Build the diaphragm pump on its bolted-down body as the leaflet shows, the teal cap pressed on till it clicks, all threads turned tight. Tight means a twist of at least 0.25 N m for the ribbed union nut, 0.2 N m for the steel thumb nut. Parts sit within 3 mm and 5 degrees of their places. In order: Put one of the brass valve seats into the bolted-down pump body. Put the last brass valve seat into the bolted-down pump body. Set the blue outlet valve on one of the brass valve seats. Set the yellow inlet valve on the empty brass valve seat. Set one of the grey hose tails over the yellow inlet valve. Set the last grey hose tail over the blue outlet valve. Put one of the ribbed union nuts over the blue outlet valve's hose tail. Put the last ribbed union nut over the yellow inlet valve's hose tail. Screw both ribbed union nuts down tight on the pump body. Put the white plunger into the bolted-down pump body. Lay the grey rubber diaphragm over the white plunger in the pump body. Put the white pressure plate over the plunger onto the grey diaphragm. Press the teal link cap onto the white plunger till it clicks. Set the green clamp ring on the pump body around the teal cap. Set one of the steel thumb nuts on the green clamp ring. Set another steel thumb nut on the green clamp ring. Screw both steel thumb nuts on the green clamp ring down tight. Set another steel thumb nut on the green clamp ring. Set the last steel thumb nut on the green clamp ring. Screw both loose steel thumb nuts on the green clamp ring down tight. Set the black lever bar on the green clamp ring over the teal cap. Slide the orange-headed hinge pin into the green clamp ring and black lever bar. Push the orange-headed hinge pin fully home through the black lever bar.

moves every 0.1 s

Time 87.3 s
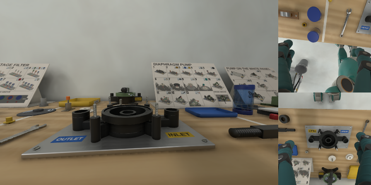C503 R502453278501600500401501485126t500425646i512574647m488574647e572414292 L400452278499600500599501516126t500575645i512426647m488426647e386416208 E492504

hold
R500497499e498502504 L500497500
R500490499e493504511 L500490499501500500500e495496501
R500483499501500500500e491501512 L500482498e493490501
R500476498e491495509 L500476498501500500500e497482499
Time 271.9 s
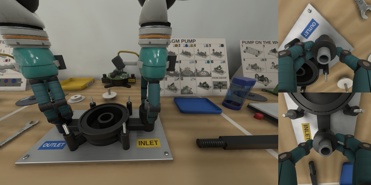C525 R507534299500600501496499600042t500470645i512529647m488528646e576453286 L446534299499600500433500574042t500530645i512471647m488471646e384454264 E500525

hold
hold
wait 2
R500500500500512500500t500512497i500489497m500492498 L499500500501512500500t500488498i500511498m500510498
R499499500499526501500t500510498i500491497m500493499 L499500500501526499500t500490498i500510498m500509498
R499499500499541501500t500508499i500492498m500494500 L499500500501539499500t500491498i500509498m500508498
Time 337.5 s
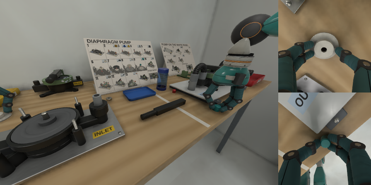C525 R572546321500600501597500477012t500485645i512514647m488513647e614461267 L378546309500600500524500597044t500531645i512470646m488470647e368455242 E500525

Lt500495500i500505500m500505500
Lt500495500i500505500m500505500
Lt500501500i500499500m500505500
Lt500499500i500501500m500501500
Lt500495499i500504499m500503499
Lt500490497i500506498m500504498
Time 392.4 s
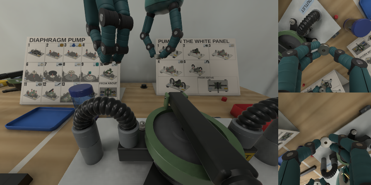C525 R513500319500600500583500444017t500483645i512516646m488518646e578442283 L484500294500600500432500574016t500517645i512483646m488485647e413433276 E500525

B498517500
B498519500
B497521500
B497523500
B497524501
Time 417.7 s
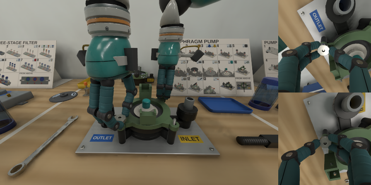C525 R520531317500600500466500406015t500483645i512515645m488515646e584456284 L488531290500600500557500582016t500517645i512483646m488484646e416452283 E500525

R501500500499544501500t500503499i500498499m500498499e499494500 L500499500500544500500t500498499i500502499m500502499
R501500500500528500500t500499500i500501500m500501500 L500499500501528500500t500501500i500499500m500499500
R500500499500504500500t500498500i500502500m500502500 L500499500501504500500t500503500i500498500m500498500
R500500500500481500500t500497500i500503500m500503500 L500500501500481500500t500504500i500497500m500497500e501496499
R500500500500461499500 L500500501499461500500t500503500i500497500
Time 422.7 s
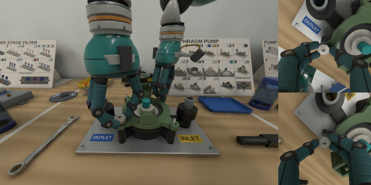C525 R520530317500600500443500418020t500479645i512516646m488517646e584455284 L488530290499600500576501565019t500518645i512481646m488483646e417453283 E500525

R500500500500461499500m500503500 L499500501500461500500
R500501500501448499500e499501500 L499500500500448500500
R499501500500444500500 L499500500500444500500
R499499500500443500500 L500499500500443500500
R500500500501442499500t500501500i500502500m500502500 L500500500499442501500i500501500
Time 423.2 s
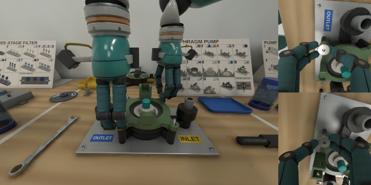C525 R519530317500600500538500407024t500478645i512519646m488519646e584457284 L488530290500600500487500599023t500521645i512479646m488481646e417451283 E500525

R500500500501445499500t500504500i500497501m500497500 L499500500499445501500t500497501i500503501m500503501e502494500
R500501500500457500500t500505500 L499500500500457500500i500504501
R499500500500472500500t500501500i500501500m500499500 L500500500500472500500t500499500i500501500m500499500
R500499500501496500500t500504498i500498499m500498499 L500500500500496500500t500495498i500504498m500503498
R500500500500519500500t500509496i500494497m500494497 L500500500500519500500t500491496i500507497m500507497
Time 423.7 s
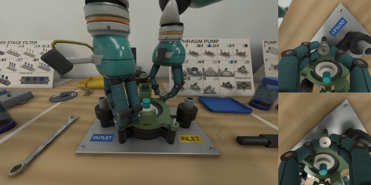C525 R519530317500600500576500434020t500481645i512518646m488517646e584458284 L487530290500600500444500583019t500518645i512482646m488483646e417450283 E500525

R501500500500538500500i500494498m500494498 L501500500500538500500t500494498i500504499m500504499
R501499500500551500500t500510497i500493498m500494498e499494500 L501499500500552500500t500493497i500505498m500505498
R501499500499556501500t500510497 L501499500501556499500t500492497i500506498m500506498
R501499500499558501500t500511496i500492497m500494498 L501500500501557499500t500491496i500507497m500507497e499501500
R501499499500558500500t500513495i500491497m500493498 L501499500501557500500t500489496i500508497m500508497
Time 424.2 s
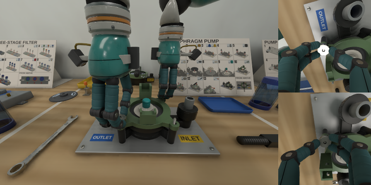C525 R519530317500600500487500401016t500482645i512516646m488514645e584456284 L488530290500600500538500593016t500517644i512483646m488484646e417452283 E500525

R501499499500555500500t500510496i500493497m500494498 L501499500500555500500t500492497i500506498m500507498
R501499499499544501500t500503499i500498500m500498500e500494499 L500499500500544500500t500497499i500502499m500502499
R501499499499529501500t500499500i500501500m500501500 L500499500501529500500t500501500i500499500m500499500
R501499499500504500500t500498500i500503500m500503500 L500499500500504500500t500503500i500498500m500498500
R501500499500481500500t500498500 L500500500500481500500t500503500i500497500m500498500
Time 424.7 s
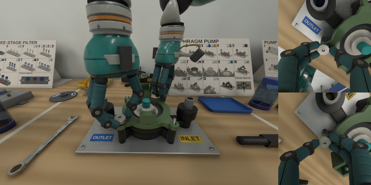C525 R520530317500600500443500418020t500480645i512518646m488516646e583454284 L488530290499600500576501565020t500519645i512481646m488482646e417453283 E500525

R500500500500461499500 L499500501500462500500i500498500
R500500500500448499500 L499500500500449500500e500495499
R499500500500444500500 L499500500500444500500
R499500500501443500500 L500500500499442500500
R499501500501442500500 L500500500499442500500e501495499
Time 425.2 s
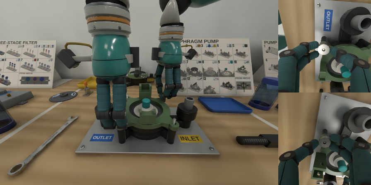C525 R519530317500600500527500404022t500479645i512519646m488517645e584457284 L488530290500600500499500600023t500520645i512480646m488481646e417451283 E500525

R499500500501444499500t500503500i500498501m500499501 L499500500500444501500t500498501i500503501m500503501
R500500499501456499500t500504500i500497501 L499500500500456501500t500497501
R500500499500472500500t500501500i500500501m500502501 L500501499499472500500i500504501
R500500500500496500500t500504498i500498499m500498499 L500500500500496500500t500496499i500503499m500503499
R500500500500519500500t500510496i500494497m500494498 L500499500500519500500t500491496i500506497m500506497
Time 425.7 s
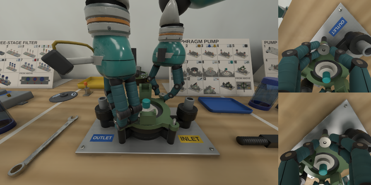C525 R519531317500600500578500438020t500480645i512518647m488518646e584458284 L488531290499600500440500580019t500518646i512482647m488483647e417450283 E500525

R500500500500539500500t500514494i500490496m500490496 L501500500500539500500t500493497i500504498m500504498
R501499500499552501500t500513495m500492497e499494500 L501500500500551499500t500493498i500505499m500505499
R501499500499557501500t500513495i500491497m500492497 L501499500500557499500i500505499m500505499e499501500
R502499500500557500500m500493498 L501499500501557500500t500491497i500507498m500507498
R502499500500557500500i500491497 L501499500501557500500i500508498
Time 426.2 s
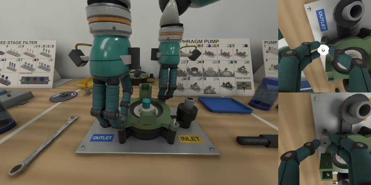C525 R519531317500600500487500401016t500482644i512517646m488514645e584456284 L488531290499600500537500593016t500517645i512483647m488484647e417452283 E500525

R501499499499555501500t500510497i500493498m500495499 L500499500500556499500t500494498i500506498m500506498
R501499499499544501500t500503499i500498499m500498499 L500499500500545499500t500498499i500502499m500502499
R501499499500528500500t500499500i500501500m500501500 L500499500501528500500t500501500i500499500m500499500
R501499499500504499500t500498500i500502500m500502500 L500500500501504500500t500502500i500497500m500498500e501496500
R501500499500481499500i500502500 L500500501500481500500t500503500i500496500m500496500
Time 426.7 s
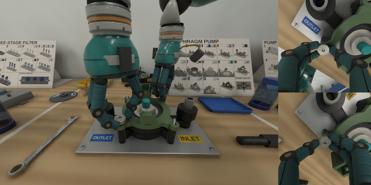C525 R520530317500600500443500418020t500480645i512518646m488516646e584455284 L488530290500600500576500565020t500518645i512481647m488482647e417453283 E500525

R500500500500462500500 L499500501500461500500t500504500i500496500m500496500
R500500500500449500500m500500499e500501500 L499500500500448500500
R500500500500443500500m500500499 L500500500499444501500i500499500
R499500500501442500500 L500499500499443501500t500501500
R499501500501443499500 L499500500500442500500
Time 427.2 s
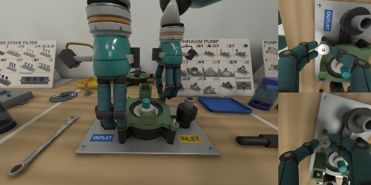C525 R519531317500600500527500404022t500479645i512519646m488517645e584457284 L488530290499600500498500600027t500522646i512478647m488478647e417452283 E500525

R499500500501445499500t500503501i500497501m500499502 L499500500500445500500t500496500i500505500m500505500e500494499
R499500500500456499500t500502500i500499500m500501501 L499500500500457500500t500495500m500506500
R500500499500470500500t500508497i500495498m500496499 L500500499500470500500i500505500
R500500499500485500500t500513495i500491497m500492497 L500500499499484500500t500496499i500503499m500503499
R500499500500495500500t500513495i500491497m500492497 Lt500492497i500506498m500506498
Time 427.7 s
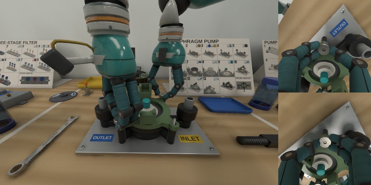C525 R519531317500600500583500444016t500482645i512517646m488515645e584458284 L487530290500600500434500575018t500518646i512483647m488484647e417450282 E500525

Rt500513495i500490497m500492498 Li500505498m500505498
Rt500513495i500490497
R501499500501502500500m500492497 L501499500501502500500t500494498
R501499500501512500500i500490497m500492497 L501499500501511500500
R501499500500525501500 L501500500501524500500
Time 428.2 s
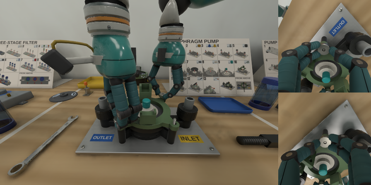C525 R519530317500600500575500434016t500483645i512516646m488514645e584458284 L488530290500600501443499582017t500517645i512483646m488484646e417450283 E500525

R501499500500540501500 L501500500500539500500m500503499
R501499500500551501500e499494500 L501499500500551500500e500501500
R501499500499556501500 L501500500500557500500
R501499500499558501500 L501500500501558500500
R501499500499558500500 L501499500501557499500t500493498i500506499m500505499
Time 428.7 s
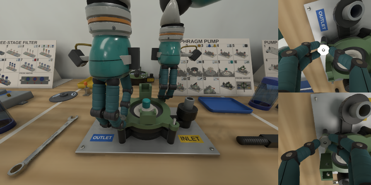C525 R519531317500600500487500401016t500482645i512516646m488514645e584456284 L488530290500600500537500593017t500517645i512483646m488484646e417452283 E500525

R501499499499555500500t500510497i500493498m500494498 L500499500500555500500t500495498i500505499m500504499
R501499499500544501500t500503499i500498499m500498499e500494499 L500500500500544500500t500498499i500502499m500501499e500500500
R501499499500528501500t500499500i500501500m500501500 L500500500501528500500t500501500i500499500m500499500
R501499499500504500500t500498500i500502500m500502500 L500499500501504500500t500503500i500498500m500498500
R500500500500481499500t500497500i500503500m500502500 L500500501500481500500t500504500i500497500m500497500
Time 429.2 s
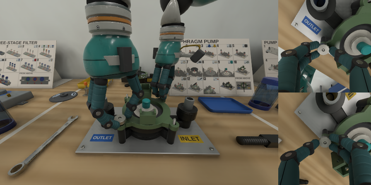C525 R520530317500600501439500421019t500480645i512517646m488516646e584454284 L488530290500600501578500562019t500518645i512481647m488483647e417452283 E500525

R500500500500462499500 L500500501499462500500i500497500
R500500500500449499500t500499500m500501500 L499500500499449500500i500497500m500498500
R500500500500444499500 L499500500500444500500e500495499
R499500500501443500500 L499500500500443500500t500501500i500500499
R499500500501442500500m500501500 L500500500499443500500m500499500
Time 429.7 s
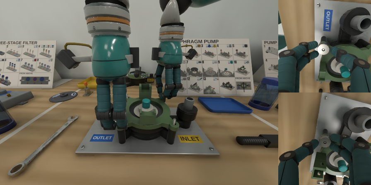C525 R519530317499600501537501407023t500479645i512520646m488518646e584457284 L488530290500600501487499599025t500521645i512478646m488480647e417451283 E500525

R500501499501445499500t500504500i500497500m500498501 L500500500499445500500t500496500i500505500m500504500
R499500500500457499500t500502499i500499500m500499500 L499500500500456501500e502494500
R499499500500472500500t500507498i500496499m500496499 L499500499500471500500
R500500499500496500500t500511495i500493497m500493497 L500500499500496500500i500501499m500502499
R500500500500519500500t500513495i500490497m500491497 L500499500500519500500t500494497i500504498m500504498
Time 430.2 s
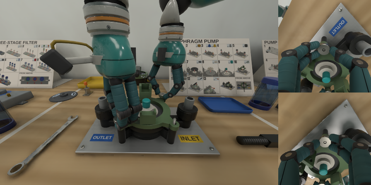C525 R519530317500600500575500434017t500482644i512517645m488515645e584458284 L488530290500600501443499582019t500518645i512482646m488483646e417450283 E500525

R501500500500538500500i500492497e499494500 L501500500500539500500t500493497m500505498
R501499500500551501500t500512496i500491498m500492498 L501500500500552500500t500492496i500505498m500505498
R501499500499556501500 L501499500500556500500t500491497i500506498m500507498
R501499500499558501500t500513495i500491497m500492497 L501499500501558500500t500490496i500508498m500508497e500501500
R501500500499558500500m500491497 L501499500501558499500t500489496m500509497
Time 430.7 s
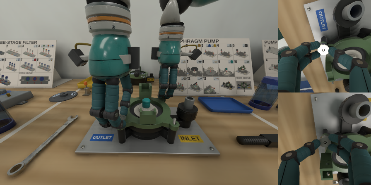C525 R519530317500600500487500401016t500483644i512516646m488515646e584456284 L488530290500600500538500593016t500516644i512483646m488484646e417452283 E500525

R501500499500555500500t500510497i500493498m500493498 L500499500501555500500t500491497i500507498m500507498
R501500499500544501500t500503499i500498499m500498499e500494499 L500499500500544500500t500497499i500502499m500502499
R501500499500528501500t500499500i500501500m500501500 L500499500500528500500t500501500i500499500m500499500
R501500499499504500500t500498500i500502500m500502500 L500499501500504500500t500502500i500497500m500498500
R500500500500481499500t500498500i500503500m500502500 L500500501500481500500t500503500m500498500
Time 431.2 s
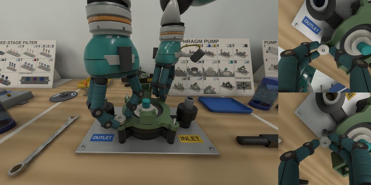C525 R520530317500600500443500418020t500480645i512518646m488517646e584454284 L488530290500600500576500565020t500518645i512481646m488482646e417453283 E500525

R500500500500461499500i500502500m500502500 L500500501500461500500e500495499
R500500500500449500500 L499500500500449500500i500499500
R499500500500444500500 L499500500500444500500
R499501500501443499500 L500500500500443500500
R499500500501442499500 L500500500499442500500i500501500e502495500
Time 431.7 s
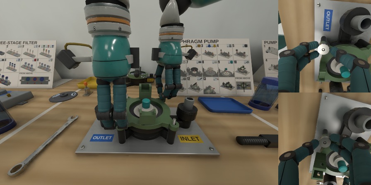C525 R519530317500600500527500404022t500479645i512519646m488518646e584457284 L488530290500600501498499600023t500520645i512480646m488481646e417452283 E500525

R499500500501445499500t500503501i500497501m500498501 L499500500499445500500t500497501i500499501m500503501
R500500500500456500500t500501500i500499500m500499500 L499500500499456500500t500499500i500501500m500501500
R500499499500472500500t500507498i500495499m500495499 L500499499500472500500t500494498i500505499m500505499
R500500500500496500500t500512495i500492497m500491497 L500500499500496500500t500499500i500501500m500501500
R500500500500519500500t500513494i500491496m500491496 L500500500500519500500t500494498i500504499m500505499
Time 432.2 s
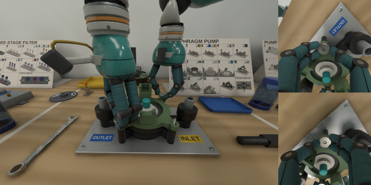C525 R519530317500600500575500434017t500482645i512517646m488515646e584458284 L488530290500600500443500582019t500518645i512481646m488484646e417450283 E500525

R500500500500539500500t500514495i500490497m500490497 L500500500500539500500t500489497i500507498m500508498
R501499500500552501500m500490497e499493499 L501500500500552500500t500490496i500507498
R501499500500557501500 L501500500501557500500t500490497i500507498
R501499500499557501500 L501500500501557500500i500507498m500508497e501500500
R501500500499557501500t500512495i500492497 L500500500501557500500m500509497
